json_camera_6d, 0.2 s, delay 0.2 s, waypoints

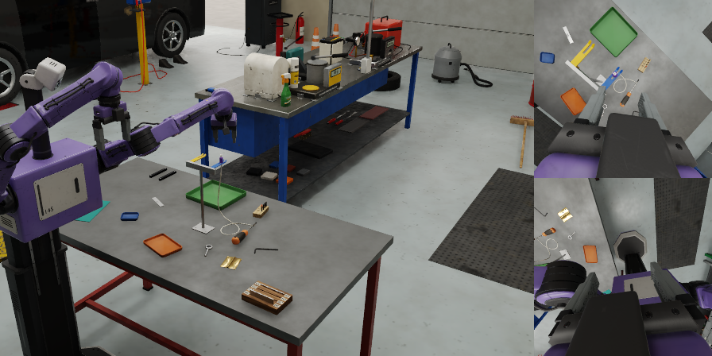R -485 -117 1850, -1 91 42, -58 34 -74, 94. L -164 -156 2301, 0 63 78, 100 2 -1, 60. Base. Camera 1257, 1 -91 -42
{"right": {"position": [-0.485, -0.117, 1.850], "rotation": [0.811, 0.254, -0.527, -0.585, 0.338, -0.738], "gripper": 0.094}, "left": {"position": [-0.164, -0.156, 2.301], "rotation": [0.023, -0.778, 0.628, 1.000, 0.018, -0.014], "gripper": 0.060}, "base": [0.000, 0.000, 0.000]}

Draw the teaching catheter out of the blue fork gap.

{"right": {"position": [-0.485, -0.117, 1.850], "rotation": [0.811, 0.255, -0.526, -0.585, 0.338, -0.738], "gripper": 0.094}, "left": {"position": [-0.160, -0.137, 2.323], "rotation": [-0.266, -0.806, 0.529, 0.949, -0.123, 0.289], "gripper": 0.060}, "base": [0.000, 0.000, 0.000]}
